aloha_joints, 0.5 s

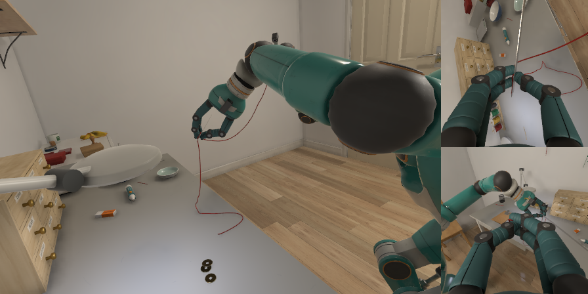R joints 94 52 0 109 106 -72 83, 497 -47 377, 14 97 -18, 99 -15 0, 0, tips 0 3 143, 12 0 145, -12 -1 145. L joints 133 75 -71 107 -109 75 -103, 661 161 245, 73 -10 -67, -68 -22 -70, 0, tips 0 6 144, 12 -4 147, -12 -5 146. Torso joints 270. Camera 418 726 395, 31 -90 -30, -95 -29 -13
[2.324, 1.300, -1.241, 1.861, -1.911, 1.303, -1.806, 0.00, 0.000, 0.006, 0.144, 0.012, -0.004, 0.147, -0.012, -0.005, 0.146, 1.645, 0.907, -0.001, 1.904, 1.847, -1.252, 1.445, 0.00, 0.000, 0.003, 0.143, 0.012, 0.000, 0.145, -0.012, -0.001, 0.145, 0.270]

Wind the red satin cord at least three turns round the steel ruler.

[2.289, 1.384, -1.267, 2.182, -1.978, 1.330, -1.560, 0.00, 0.000, -0.022, 0.125, 0.012, 0.020, 0.132, -0.012, 0.020, 0.132, 2.081, 0.792, -0.181, 1.198, 1.896, -1.509, 1.103, 0.00, 0.000, 0.027, 0.125, 0.012, -0.022, 0.132, -0.012, -0.024, 0.131, 0.269]
